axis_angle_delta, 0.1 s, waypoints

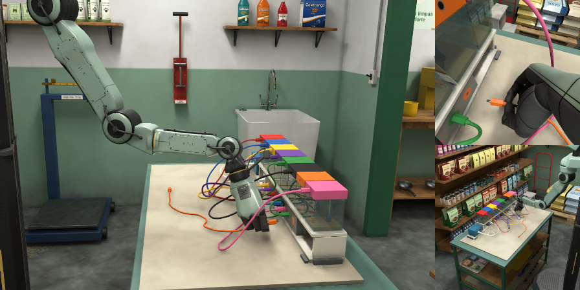R 627 -375 43, 47 16 -87, -30 -89 -33, 0, tips 19 48 128, 25 63 130, 8 53 78, -13 51 69. Base. Camera 31 -1440 595, 37 90 -24, 93 -37 2

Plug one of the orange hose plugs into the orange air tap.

position: 3.8 -1.3 -1.0; rotation: 0.75 -0.11 0.65 0.8; thumb: 0.4 0.4 -0.2; index: 0.1 -0.4 -0.2; middle: 0.0 -0.1 0.5; ring: 0.0 -0.1 0.4
base: 0.0 0.0 0.0
